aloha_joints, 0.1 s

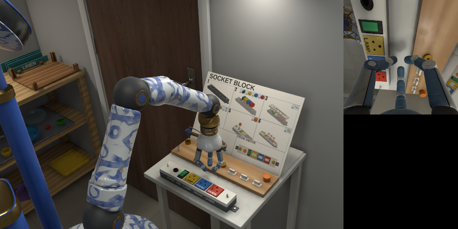R joints -26 27 -14 100 9 56 18, 499 116 67, -4 0 -100, 98 -19 -4, 20, tips 0 -18 147, 16 9 146, -15 9 146. Torso joints 495. Base. Camera -102 -731 934, 41 75 -52, 84 -53 -10
[-0.447, 0.468, -0.253, 1.750, 0.151, 0.979, 0.321, 0.14, 0.000, -0.018, 0.147, 0.016, 0.009, 0.146, -0.015, 0.009, 0.146, 0.495, 0.000, 0.000, 0.000]

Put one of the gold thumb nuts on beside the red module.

[-0.356, 0.510, -0.141, 1.675, 0.099, 0.986, -0.105, 0.24, 0.000, -0.026, 0.147, 0.023, 0.013, 0.146, -0.022, 0.013, 0.147, 0.495, 0.000, 0.000, 0.000]
